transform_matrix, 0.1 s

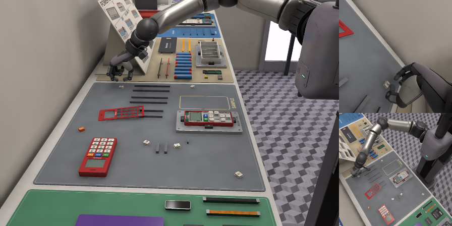R 641 -218 22, 0 0 -100, 100 -3 0, 7, tips 15 25 90, 15 53 92, 6 36 62, -8 34 55. Base. Camera 417 764 473, 5 -86 -50, -100 -6 -1
matrix: 0.033 0.999 -0.003 0.641 0.999 -0.033 0.000 -0.218 0.000 -0.003 -1.000 0.022; gripper: 0.007; thumb: 0.015 0.025 0.090; index: 0.015 0.053 0.092; middle: 0.006 0.036 0.062; ring: -0.008 0.034 0.055
base: 0.000 0.000 0.000

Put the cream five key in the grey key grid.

matrix: 0.033 0.999 0.000 0.642 0.999 -0.033 -0.001 -0.218 -0.001 0.000 -1.000 0.021; middle: 0.006 0.036 0.061
